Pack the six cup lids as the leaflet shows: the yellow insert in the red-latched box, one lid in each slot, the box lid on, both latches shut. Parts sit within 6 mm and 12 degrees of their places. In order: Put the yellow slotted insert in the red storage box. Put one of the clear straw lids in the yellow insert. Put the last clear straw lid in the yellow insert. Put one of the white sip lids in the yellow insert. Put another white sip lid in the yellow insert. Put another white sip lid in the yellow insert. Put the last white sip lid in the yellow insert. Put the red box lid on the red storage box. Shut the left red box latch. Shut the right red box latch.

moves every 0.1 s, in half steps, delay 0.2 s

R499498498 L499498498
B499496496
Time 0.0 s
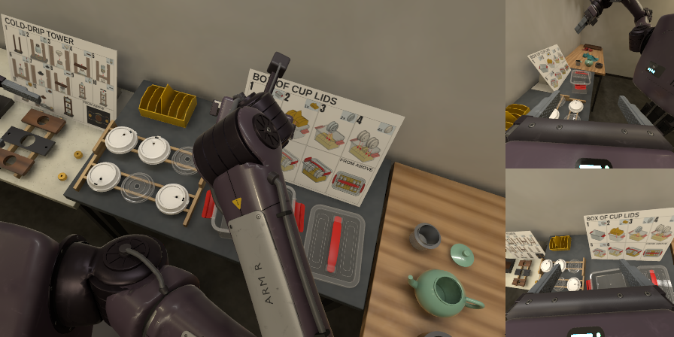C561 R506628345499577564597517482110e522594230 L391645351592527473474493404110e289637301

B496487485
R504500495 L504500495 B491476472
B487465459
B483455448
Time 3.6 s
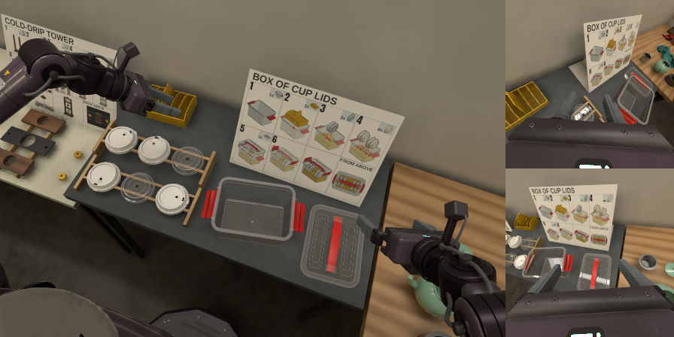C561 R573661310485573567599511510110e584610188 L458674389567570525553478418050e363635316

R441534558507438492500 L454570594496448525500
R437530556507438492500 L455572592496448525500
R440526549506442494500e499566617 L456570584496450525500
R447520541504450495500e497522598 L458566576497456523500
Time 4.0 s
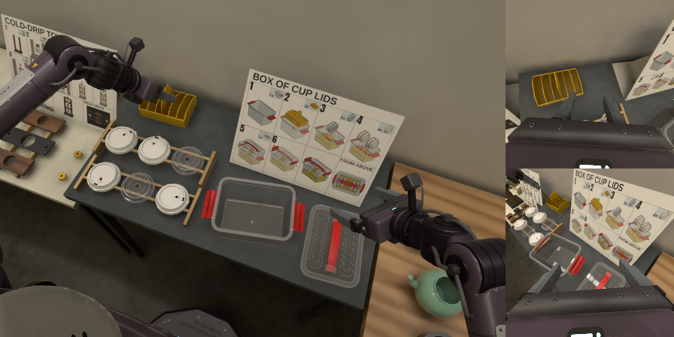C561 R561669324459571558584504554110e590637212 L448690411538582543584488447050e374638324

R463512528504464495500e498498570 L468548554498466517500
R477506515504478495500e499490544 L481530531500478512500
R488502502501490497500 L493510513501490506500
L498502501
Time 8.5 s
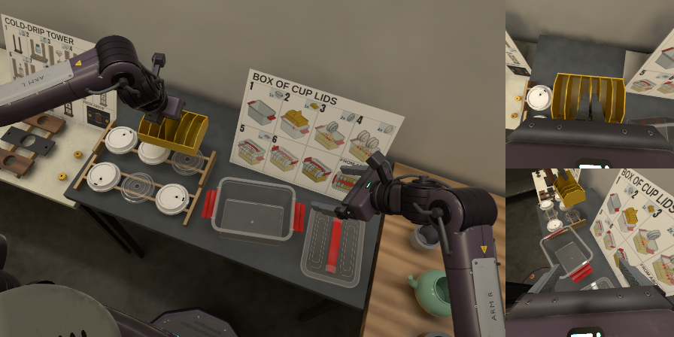C561 R552673331446571545564500577110e590638227 L463681377510591539597500475003e385617331

L588500416500494500500e600420506
L588500416500494500500e613424497
L588498416500492500500e621424483
L588498416499492498500e623432470
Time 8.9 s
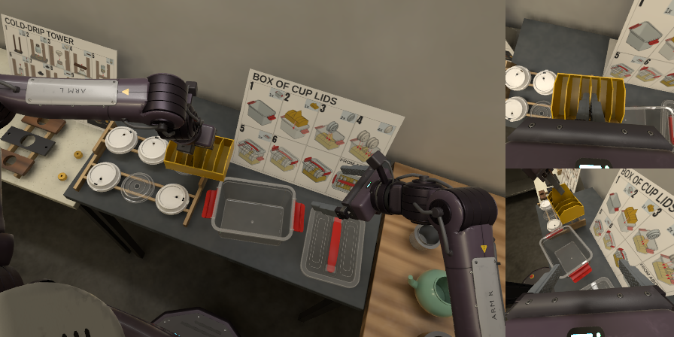C561 R552673332446571545564500577110e590638227 L483682359508591540598500479003e407600333

L588498419499494498500e620448460
L582500422500494500500e613462453
L575500429500494500500e602476452
L557498445500496500500e573492466
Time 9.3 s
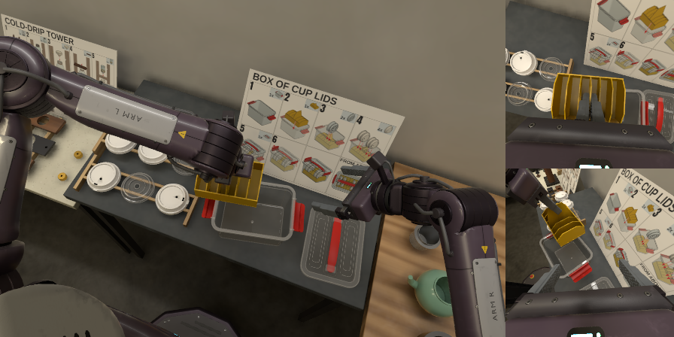C561 R553673331446571545564500577110e590638227 L501682343506592540599500484003e433587324

L535496464499498498500e546504479
L514498483
L502498495
hold
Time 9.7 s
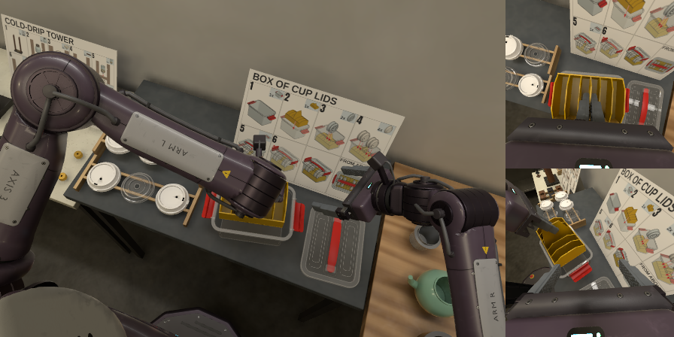C561 R553673331446571545564500577110e590639228 L513682333505592540599500487003e444586319

hold
hold
hold
L495498498
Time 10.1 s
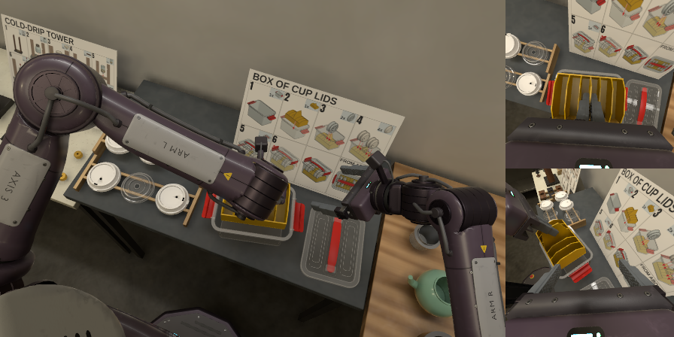C561 R552673332446571545564500577110e590639228 L513682333505592540599500487003e444586319

L493498499
hold
hold
hold
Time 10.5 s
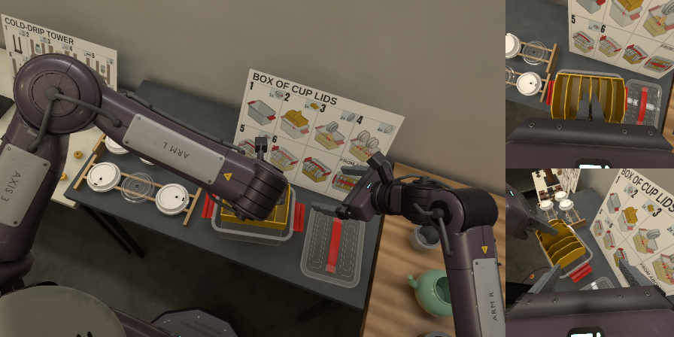C561 R552673331446571545564500577110e590639228 L512682333505592540599500487003e444586319

L496506497
L495520498
L496544500
L496562500
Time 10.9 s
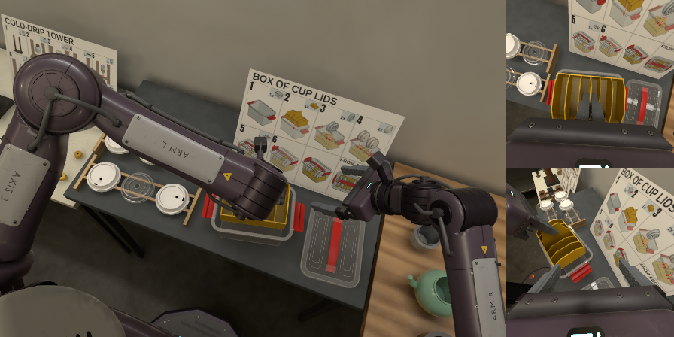C561 R552673331446571545564500577110e590639228 L512685333505592540599500487003e444587319

L497574499
L497580499
L496576497e527544503
L498564497
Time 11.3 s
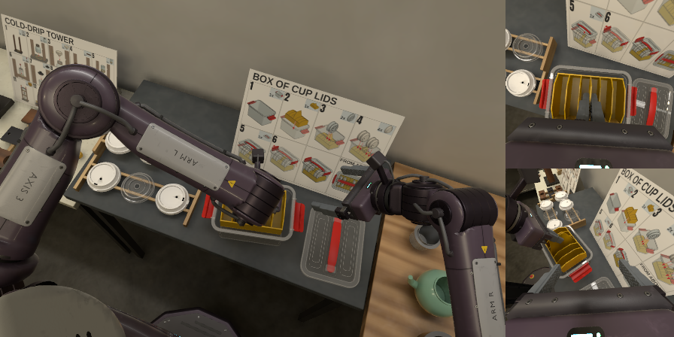C561 R552673332446571545564500577110e590639228 L512698333505592540599500487003e448597322

L496548497
L496534497e508538507
L497520499e500532509
L497512499500500500521e499526507
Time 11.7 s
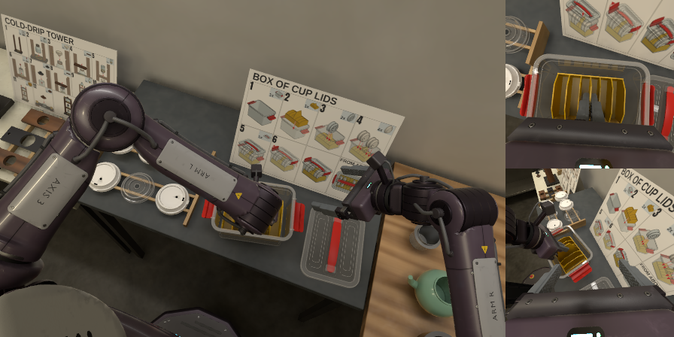C561 R553673331446571545564500577110e590638227 L512712333505592540599500487003e452604323

L497504499
hold
hold
hold
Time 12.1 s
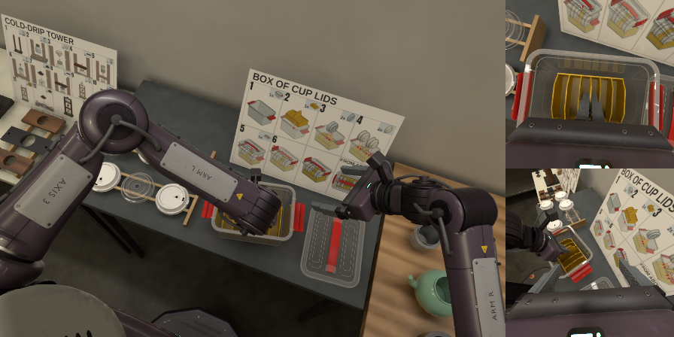C561 R552673332446571545564500577110e590638227 L512715333505592540599500487004e451607324

hold
L497496499
L497486499
L496470497
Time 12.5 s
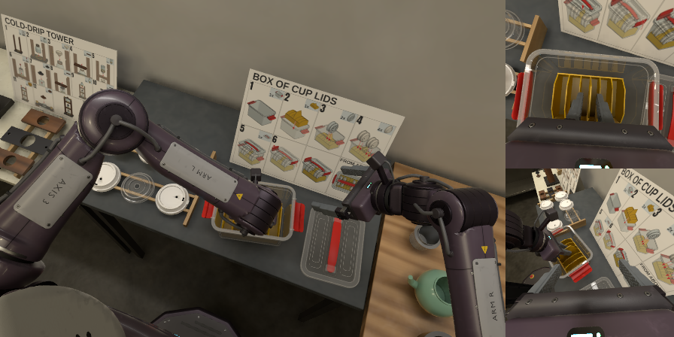C561 R552673331446571545564500577110e590638227 L512714333505592540599500487024e451607324

L495444498
L490426503498504501500
L475426516497518502500
L457436533494532506532
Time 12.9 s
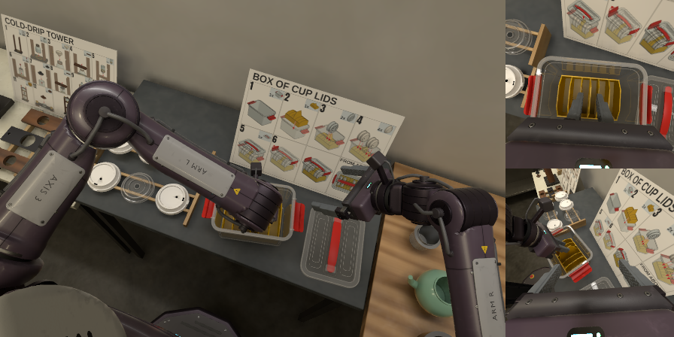C561 R553673331446571545564500577110e590638227 L511703333505592539599500486024e447601324

L436454550491548508500
L421472560489562509540e381468521
L413486565491568508540e379478513
L413496565492568507540e388492505
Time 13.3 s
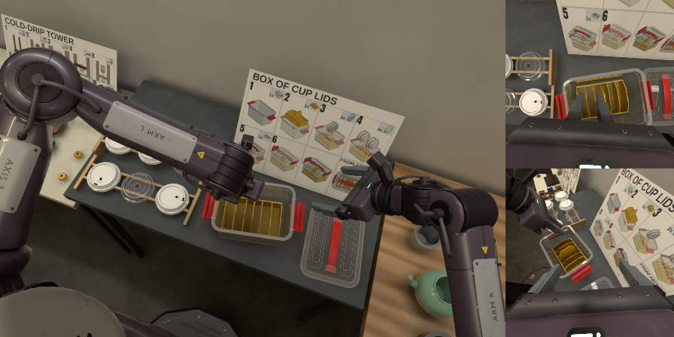C561 R552673332446571545564500577110e590638228 L499693344513595530588503452029e425591328

L414508564493570504540e389520507
L417516565496570500540e395546508
L416530563496568497532e403564506
L418540562498566497500e424570503
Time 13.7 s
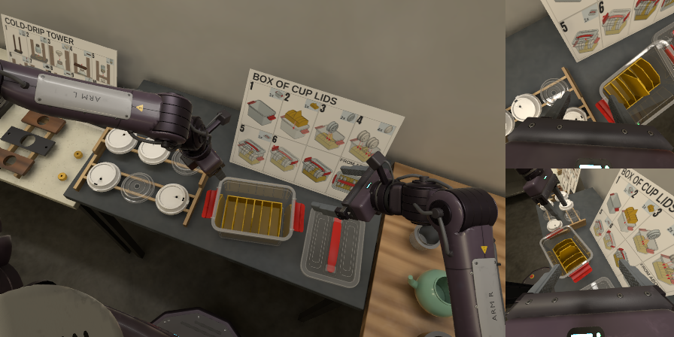C561 R553673331446571545564500577110e590638227 L480694358522596516552502414086e399594330

L425544558500562496500e448560501
L432544550502554495500e469550501
L451534535502540495500e488532502
L469522522501526497500e500520504
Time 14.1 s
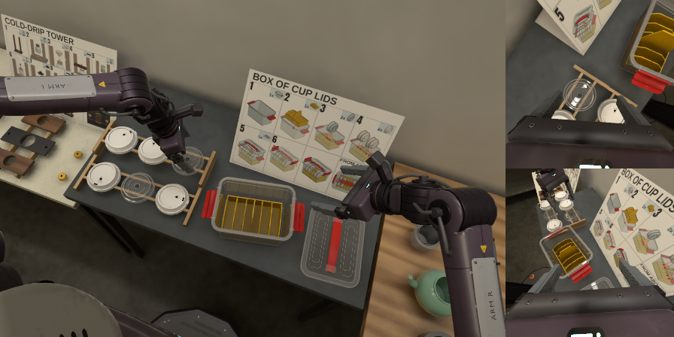C561 R552673332446571545564500577110e590638227 L463704371530595502508500400104e385608330

L484508509502512499500e506506503
Le508500502
hold
hold
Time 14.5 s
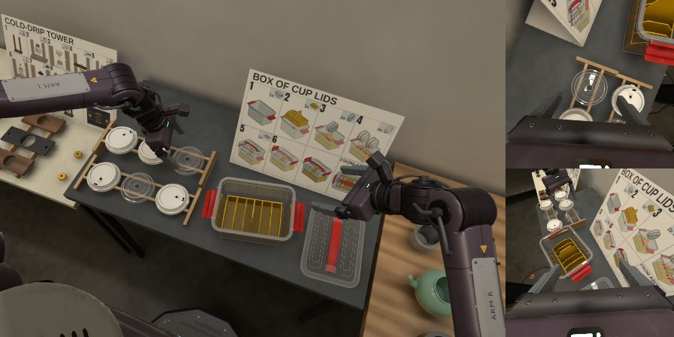C561 R552673331446571545564500577110e590639227 L459707374531595499496500400104e384609330

hold
hold
L502512499
L506526499
L511544499
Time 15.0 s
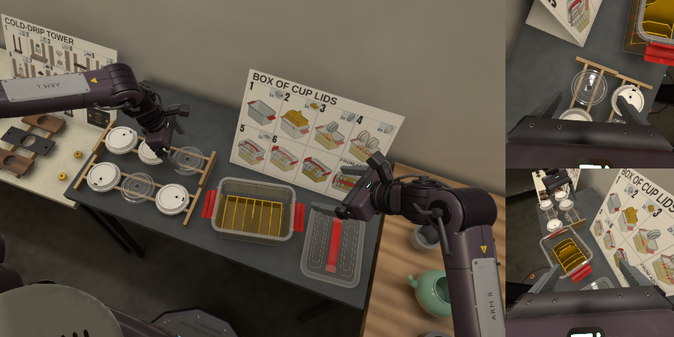C561 R552673332446571545564500577110e590639227 L459707374531595499496501400104e385610330

L515554498
L514552497
L511540496499500498500
L505528497
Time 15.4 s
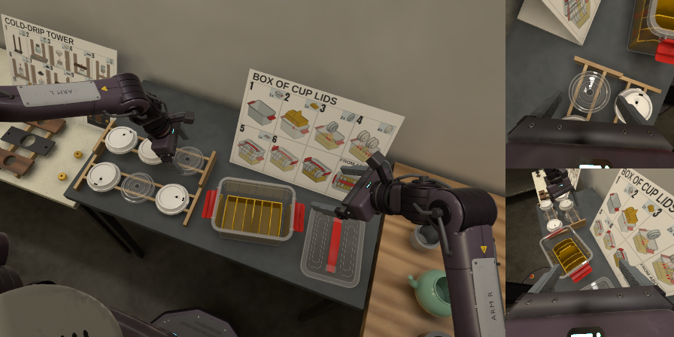C561 R552673332446571545564500577110e590639227 L463719374531595499496500400104e390615332

L503516498500500500497
L502506499500500500496
hold
hold
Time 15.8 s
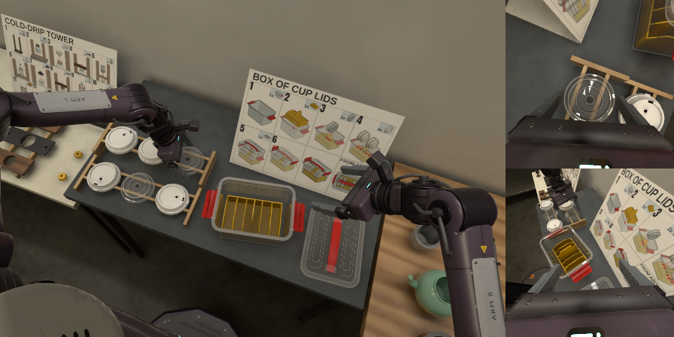C561 R552673331446571545564500577110e590639227 L464724374532595498496500400104e392618333

L496498497500500500497
hold
L499498498500500500497
hold
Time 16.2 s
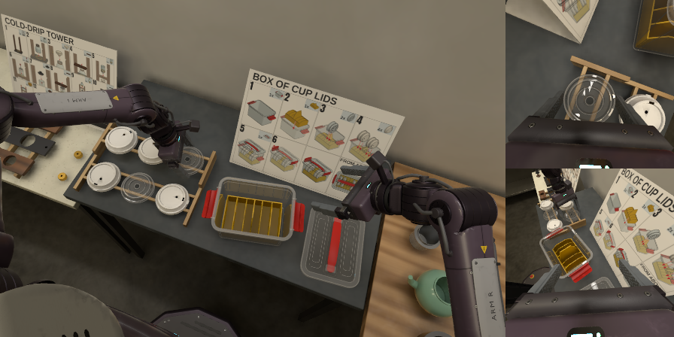C561 R552673331446571545564500577110e590639227 L464724374532595498496500400097e392618333

R495498498 L499496498
R479496500503500501500 L497484499500500500497
R458494503504498503500 L498466497500498500500
R424492508503498505500 L502436492495488496500
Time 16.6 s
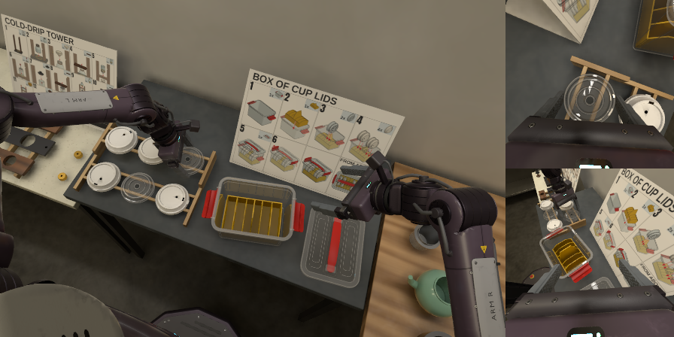C561 R552673332446571545564500577110e590639227 L464723374532595498496499400094e391617333

R396488515506498506497 L509406488488476491500
R381488516507498508500 L515388478481460486500
R376488516507498508500 L523384464472446483500
R376486516507498508496 L533390449464438481497
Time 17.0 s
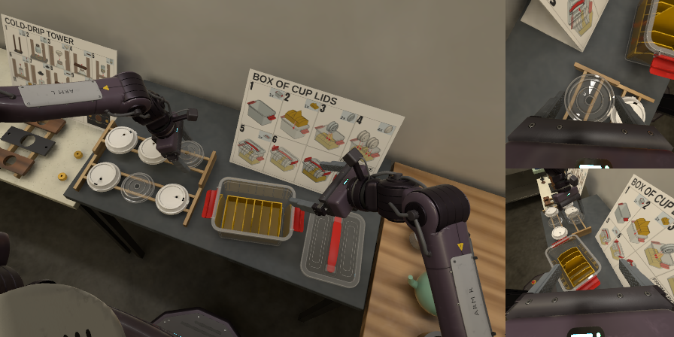C561 R534671334442567547563500578110e588643232 L466707373536593497510493401093e383612330

R376486516507498508500 L541400438459436480500e456498479
R383486515507498508500 L546420426456436479500e466504480
R390488513507498508500 L547440421457440480500
R418490509506500506500 L539464435464456486500
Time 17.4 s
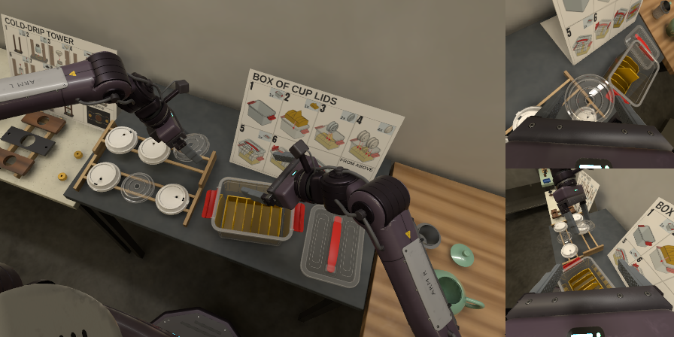C561 R506668339438561548561500579106e582649245 L474684361552585494550464421093e373611324

R446494505505500504500 L527480455476472490500
R476496502501500502497 L516492475488486495500
R495498498500500500497
hold
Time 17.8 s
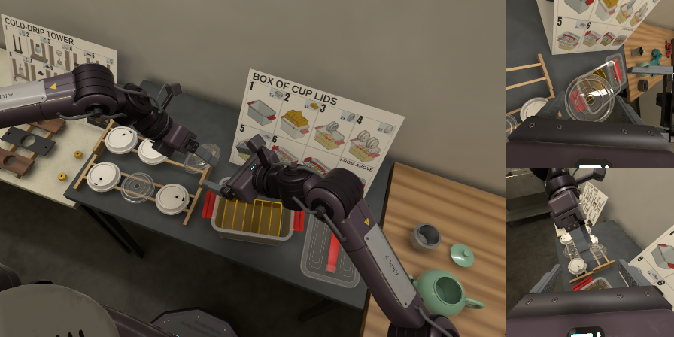C561 R490667341435558550561500579106e578652251 L481677349562578492565443450092e369614322

R503500496500500500497 L499498498500502500500
hold
R501498497
L501500497
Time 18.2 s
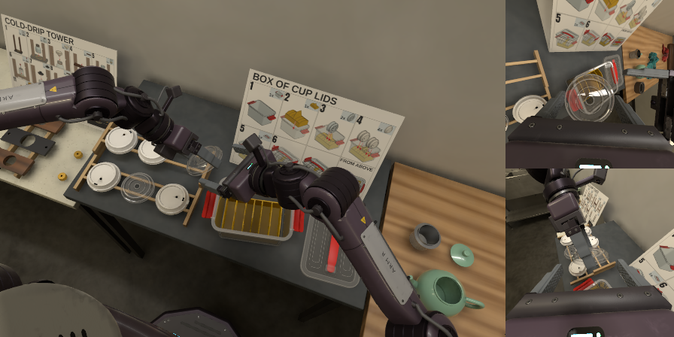C561 R490667341435557550561500579103e578652251 L481677349562578492565443450092e369614322

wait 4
L501498497
L503498496
hold
hold
hold
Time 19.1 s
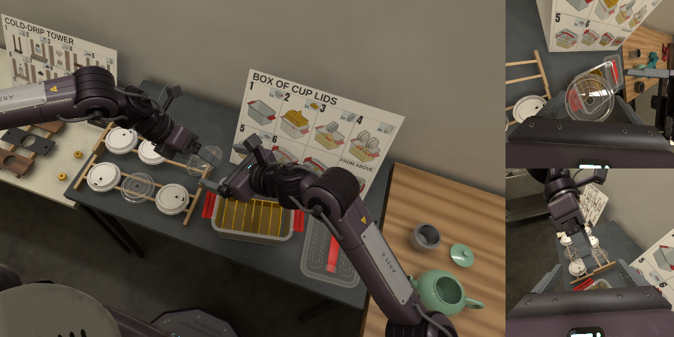C561 R490667341435558550561500579103e578652251 L482677348562578492565443450092e370614323

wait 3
R491504505
R482512512
R471520521
R463524528
